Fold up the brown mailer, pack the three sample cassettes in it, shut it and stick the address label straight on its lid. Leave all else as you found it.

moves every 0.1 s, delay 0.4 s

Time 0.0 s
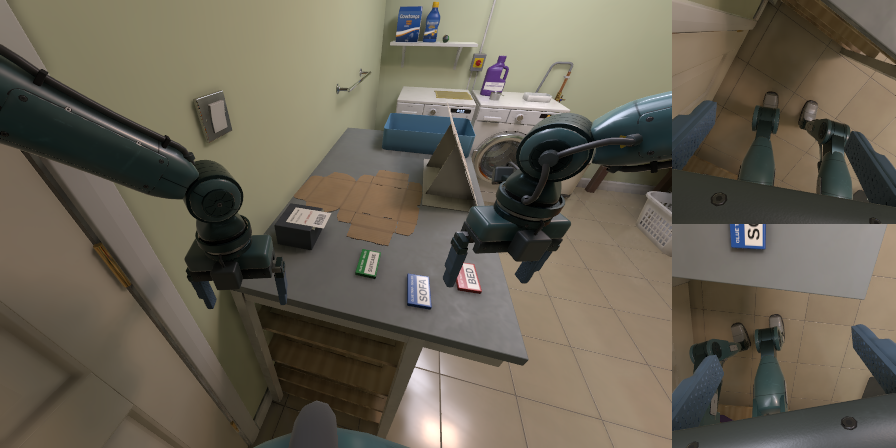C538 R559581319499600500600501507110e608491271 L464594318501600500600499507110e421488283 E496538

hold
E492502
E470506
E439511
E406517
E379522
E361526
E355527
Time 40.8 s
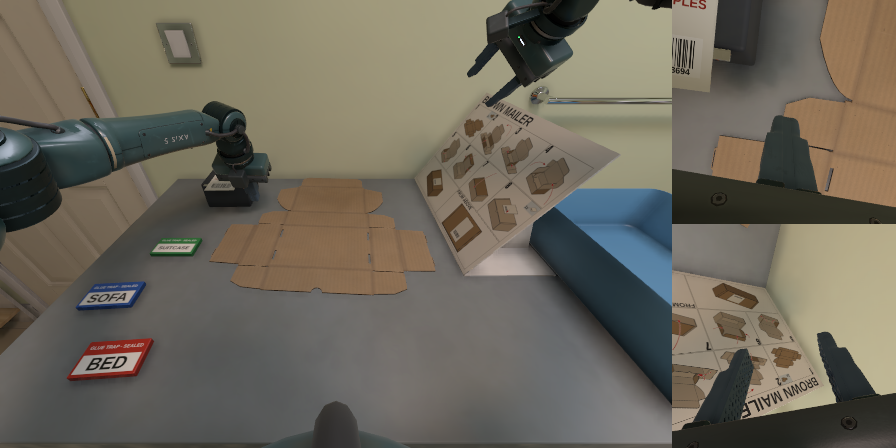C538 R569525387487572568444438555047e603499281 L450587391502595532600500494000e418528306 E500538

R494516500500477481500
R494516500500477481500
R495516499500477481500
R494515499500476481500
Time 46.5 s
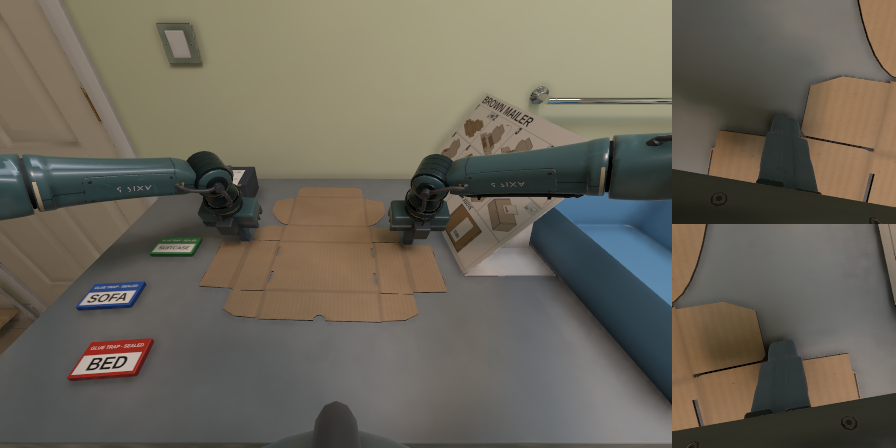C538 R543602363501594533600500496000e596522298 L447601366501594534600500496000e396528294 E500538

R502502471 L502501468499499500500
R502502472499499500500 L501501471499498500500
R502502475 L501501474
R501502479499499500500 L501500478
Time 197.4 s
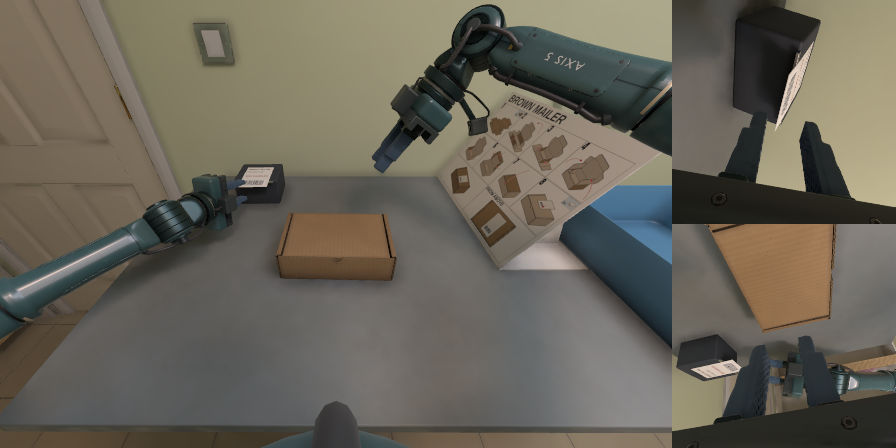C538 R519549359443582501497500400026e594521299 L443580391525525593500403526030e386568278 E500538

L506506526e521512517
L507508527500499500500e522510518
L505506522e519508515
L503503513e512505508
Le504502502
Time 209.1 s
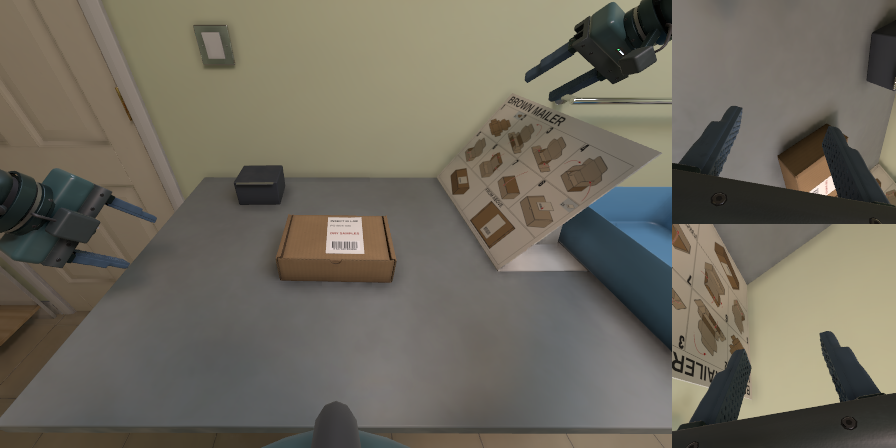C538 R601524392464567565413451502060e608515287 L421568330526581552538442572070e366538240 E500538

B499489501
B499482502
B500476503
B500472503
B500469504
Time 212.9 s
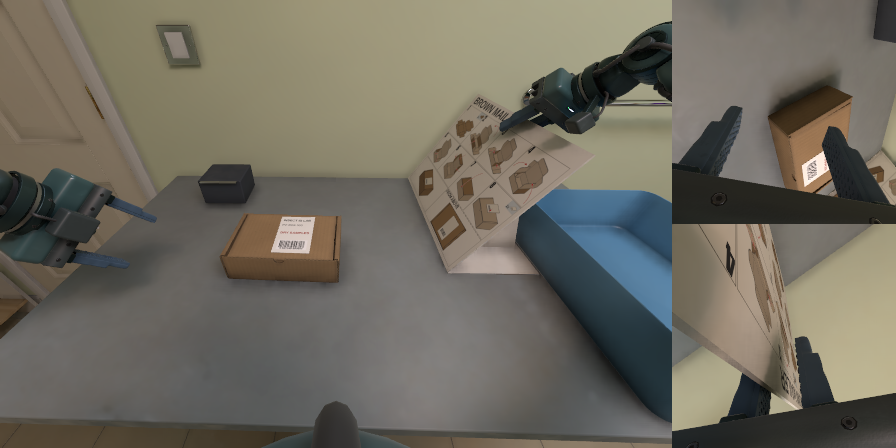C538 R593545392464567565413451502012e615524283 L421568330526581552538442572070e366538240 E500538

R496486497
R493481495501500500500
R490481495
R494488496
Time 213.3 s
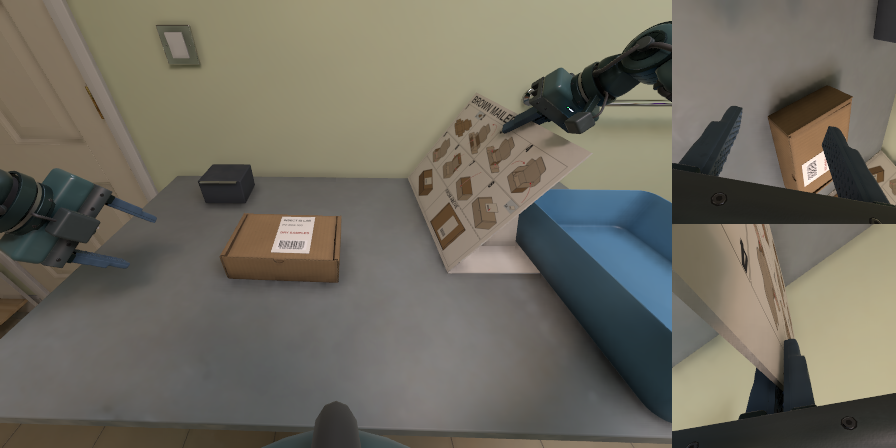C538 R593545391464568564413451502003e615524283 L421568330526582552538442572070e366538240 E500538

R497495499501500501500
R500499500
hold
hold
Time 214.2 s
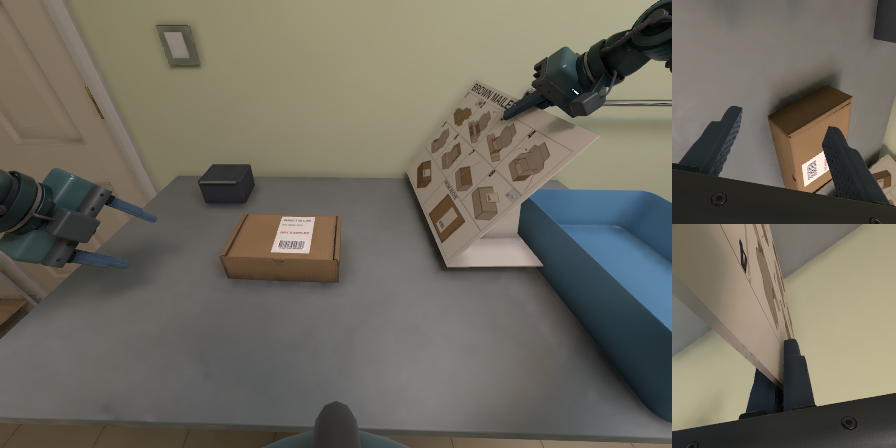C538 R590538390464567565413451502003e615521282 L421568330526581552538442572070e366538240 E500538

hold
R488495483501495501500
R477490466502491501500
R475487461503489501500
R475489463502488501500e513499481
R476492467501487500500
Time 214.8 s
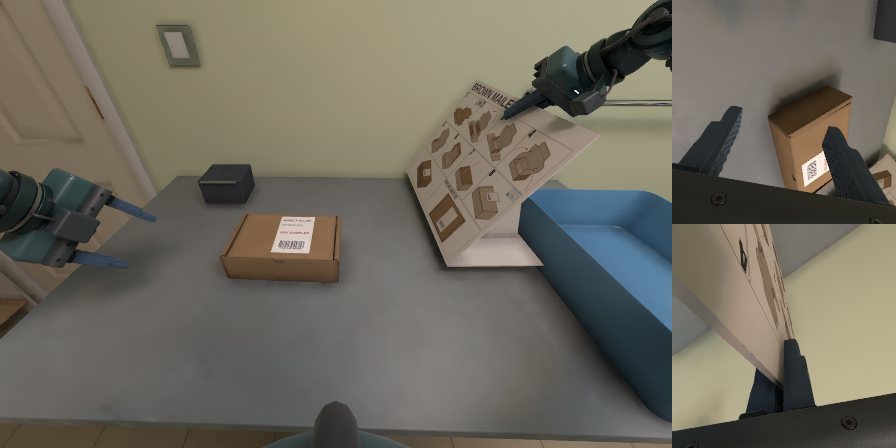C538 R589537389464567565413451501003e617521280 L421569330526582552538442572070e366538240 E500538

R478492469502486500500
R480492472502485501500
R482494475501485502500
R482494476501484501500
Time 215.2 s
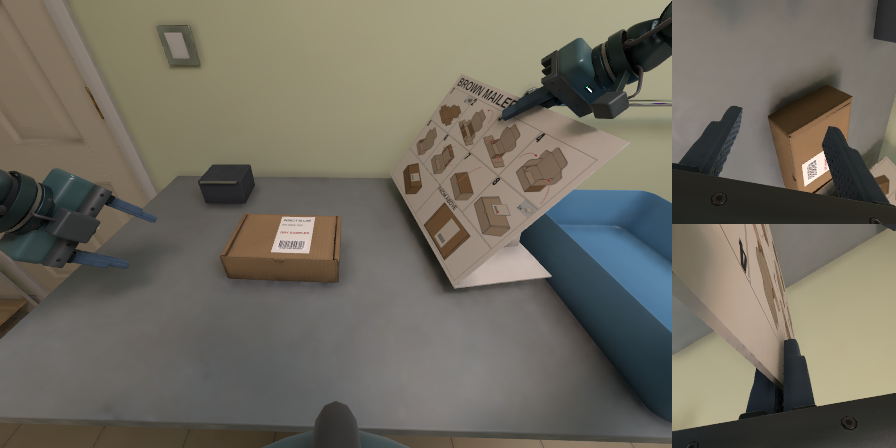C538 R578533373452565559414451485003e623521271 L421568330526582552538442572070e366538240 E500538

R483494476501484501500
R483494476501485501500
R484495476501485501500
R485496476501484501500
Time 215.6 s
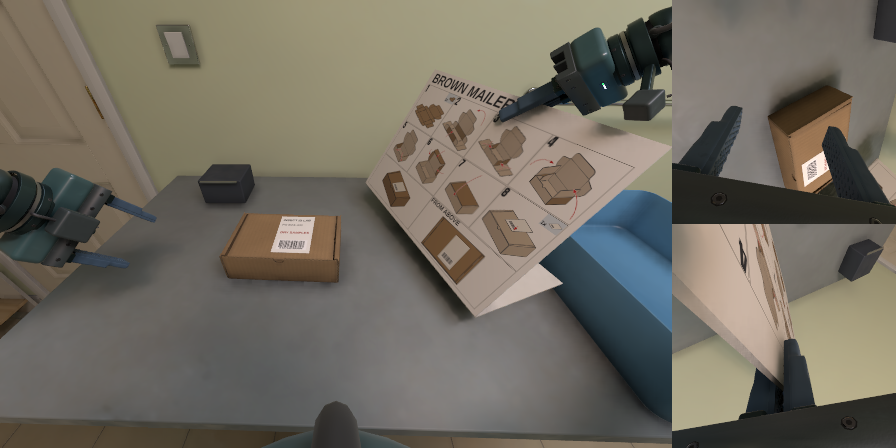C538 R569530361440563548420451465003e625523269 L421568330526581552538442572070e366538240 E500538

R487497477501485501500
R488497477500485501500
R489497477500485501500
R489498478500485501500
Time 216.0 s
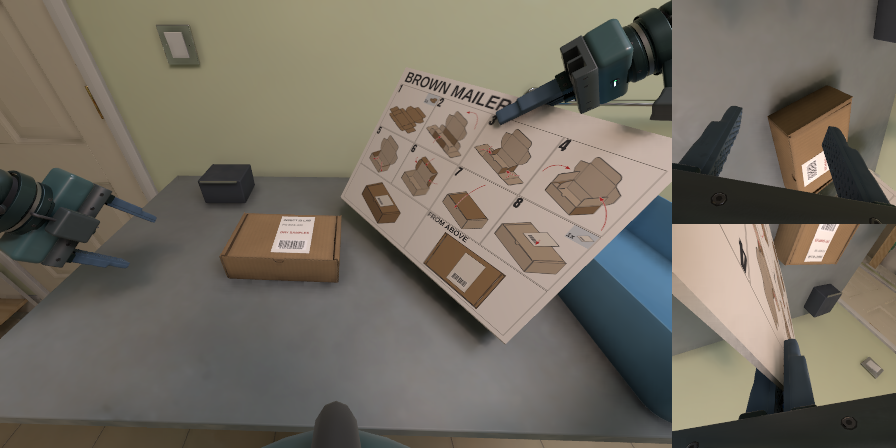C538 R562528350429563533432452445003e625524268 L421568330526581552538442572070e366538240 E500538

R490499478500484500500e498496502
R491499477500484500500e498498503
R491498478500485501500e498500504
R491500478500485501500
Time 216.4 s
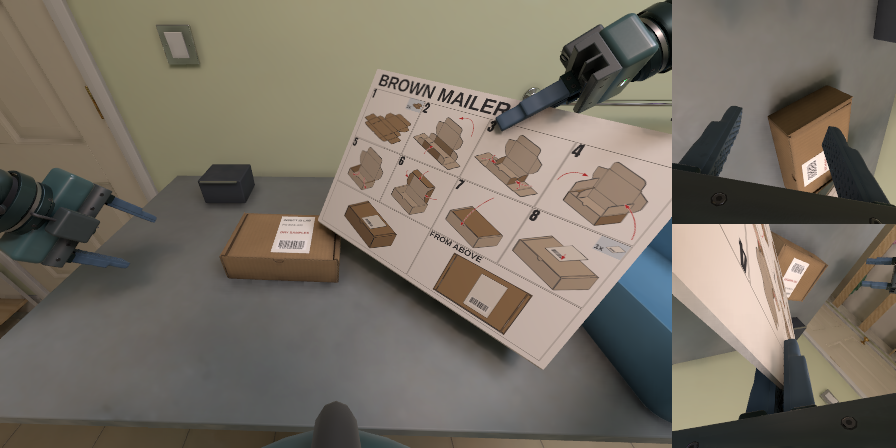C538 R556527340423562515447452430003e625525269 L421568330526581552538442572070e366538240 E500538

R492500478500485500500
R492501480500485500500
R492501482499485501500
R492502483499484500500
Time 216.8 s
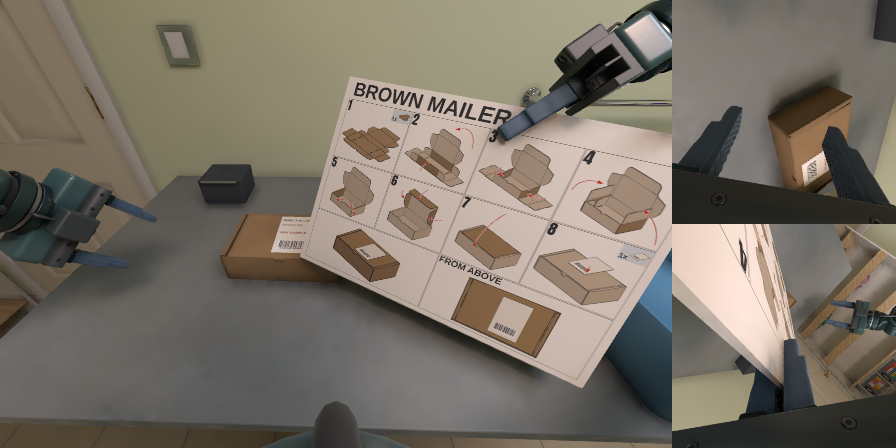C538 R552527330422562496466452419003e624524271 L421568330526581552538442572070e366538240 E500538

R493504485500485500500
R493509488500488500500
R493514492499491498500
R492519496499495497500
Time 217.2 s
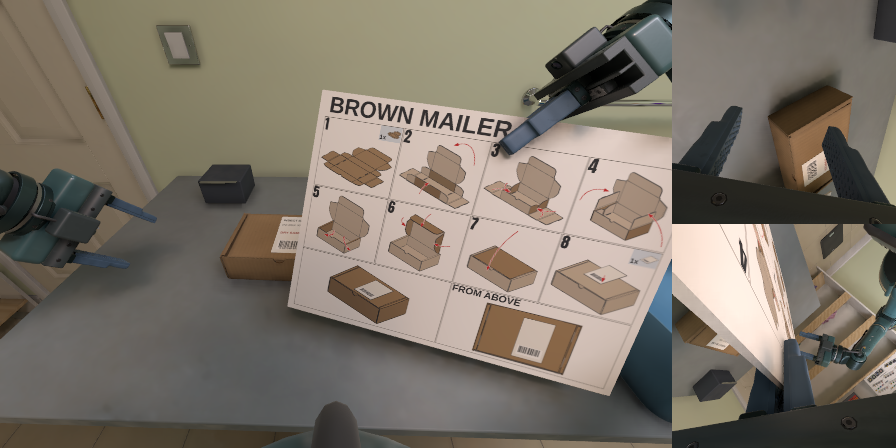C538 R548527321425562478486452414003e622524274 L421569330526582552538442572070e366538240 E500538

R492524500499498497500
R494523501499500497500e500503501
R496520501e500501500
R498515500
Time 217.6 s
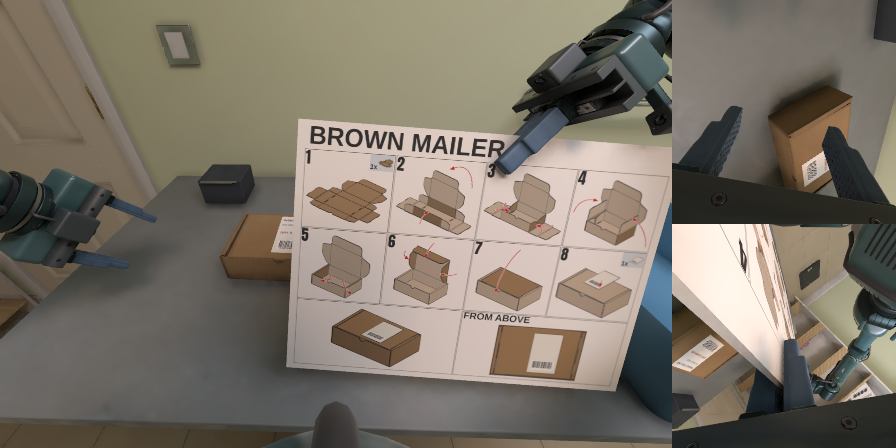C538 R545532316432564465500452412003e620525278 L421569330526581552538442572070e366538240 E500538

R500511501499500500500
R500506501
hold
hold
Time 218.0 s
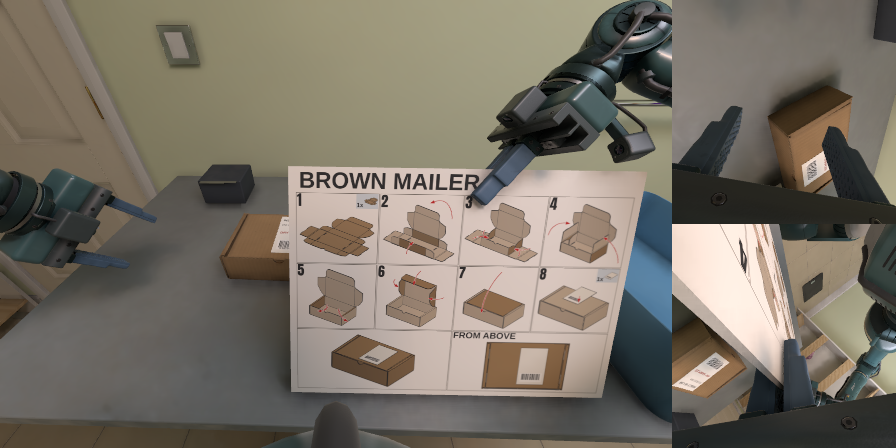C538 R542542317434567465498452412003e620527278 L421568330526581552538442572070e366538240 E500538

hold
R501500500501500501540
R501501500501500501540
R501501499500500501540
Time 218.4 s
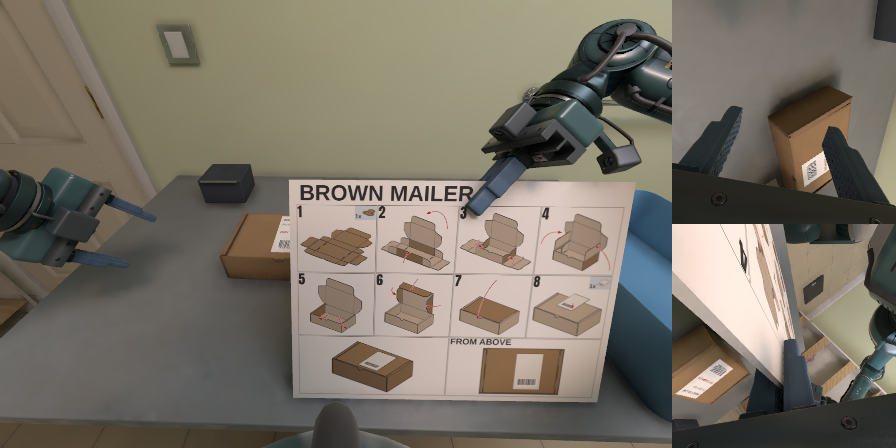C538 R542545317435567464498451413003e620527278 L421568330526581552538442572070e366538240 E500538

R501498501500500500540
R500487507500500500540
R500475514500500500536
R500470517
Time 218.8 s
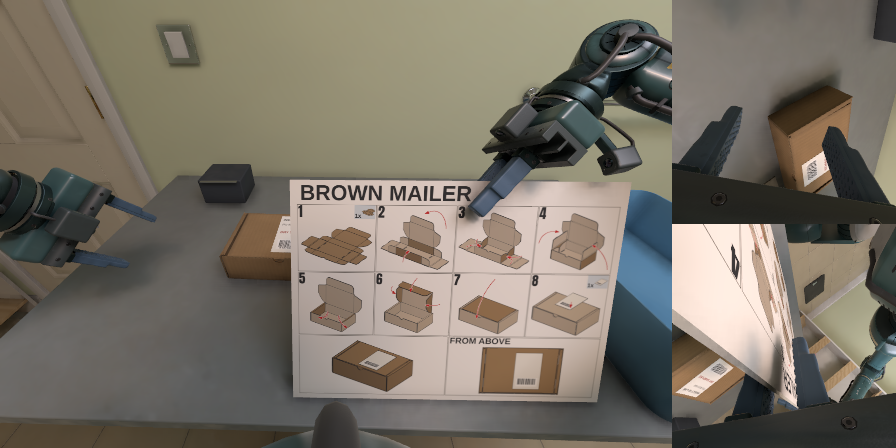C538 R543545317435567465498452412025e620528278 L421568330526581552538442572070e366538240 E500538

R501469516
R506471515
R513472514
R526475511
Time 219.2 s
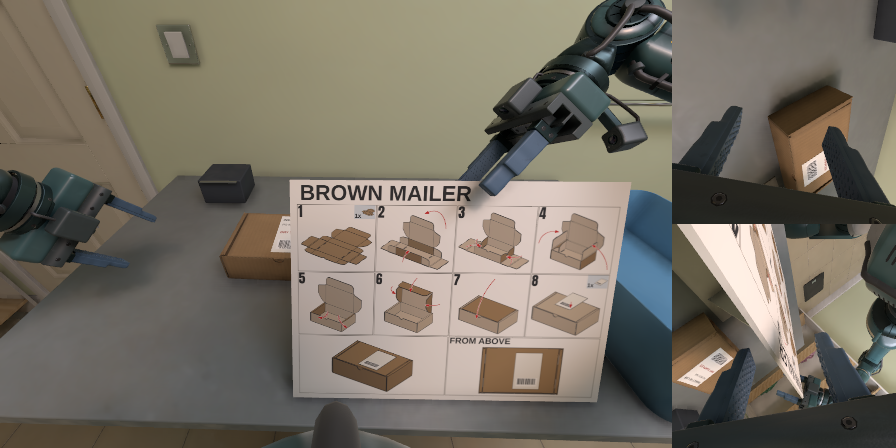C538 R543536322435567465498452412061e616524282 L421568330526581552538442572070e366538240 E500538

R534478508
R524487504
hold
hold
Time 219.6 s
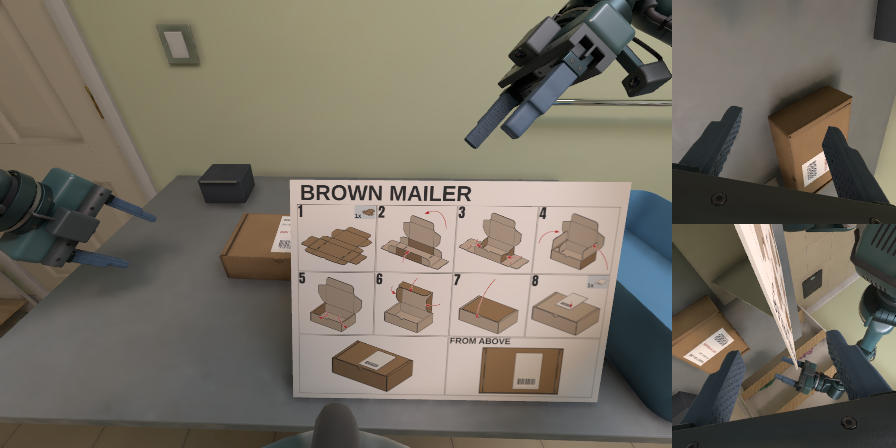C538 R550523328435567464498452412070e612519285 L421568330526581552538442572070e366538240 E500538

hold
hold
hold
hold
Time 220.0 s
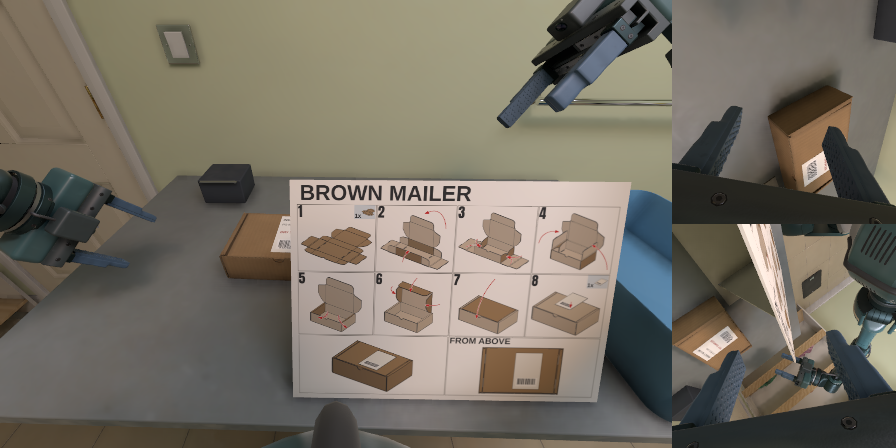C538 R556520329434567465498452412070e611518285 L421568330526581552538442572070e366538240 E500538

hold
hold
hold
hold
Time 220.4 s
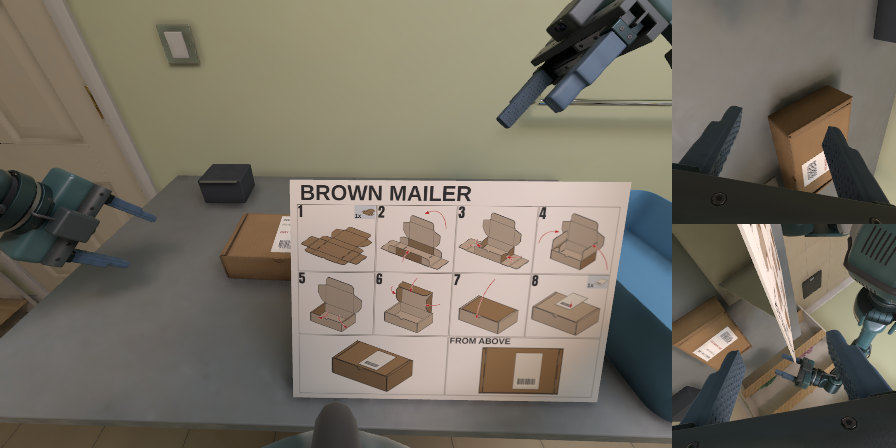C538 R555520329435567465498452412070e611518285 L421568330526581552538442572070e366538240 E500538

hold
hold
hold
hold
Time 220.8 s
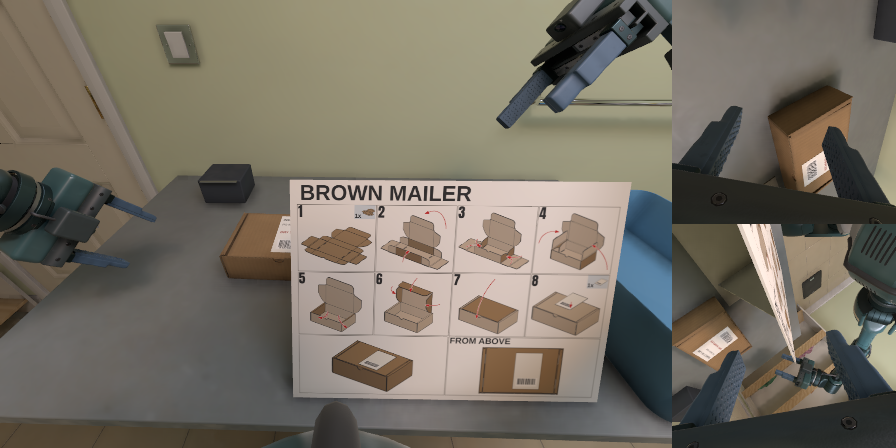C538 R555520329435567465498452412070e611518285 L421568330526581552538442572070e366538240 E500538

done
